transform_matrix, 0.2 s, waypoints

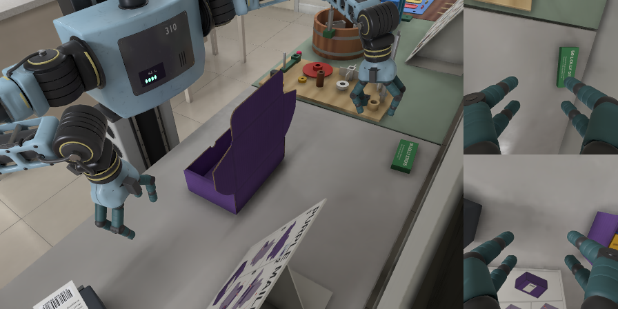R 337 -279 964, -5 13 -99, -34 93 14, 67, tips 19 -42 131, 19 42 131, -19 42 131, -19 -42 131. L 526 346 940, 19 3 -98, 96 22 19, 58, tips 19 37 131, 19 -37 131, -19 -37 131, -19 37 131. Base. Camera 798 -427 1486, -55 50 -67, 73 68 -8
right matrix: -0.939 -0.339 -0.053 0.337 -0.343 0.930 0.132 -0.279 0.005 0.142 -0.990 0.964; gripper: 0.067; thumb: 0.019 -0.042 0.131; index: 0.019 0.042 0.131; middle: -0.019 0.042 0.131; ring: -0.019 -0.042 0.131
left matrix: -0.223 0.957 0.185 0.526 0.975 0.222 0.028 0.346 -0.014 0.187 -0.982 0.940; gripper: 0.058; thumb: 0.019 0.037 0.131; index: 0.019 -0.037 0.131; middle: -0.019 -0.037 0.131; ring: -0.019 0.037 0.131
base: 0.000 0.000 0.000

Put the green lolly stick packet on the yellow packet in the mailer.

right matrix: -0.939 -0.339 -0.052 0.336 -0.343 0.930 0.131 -0.279 0.003 0.141 -0.990 0.965
left matrix: -0.223 0.957 0.188 0.525 0.975 0.222 0.027 0.347 -0.016 0.189 -0.982 0.941; middle: -0.019 -0.038 0.131
base: 0.014 -0.001 -0.009
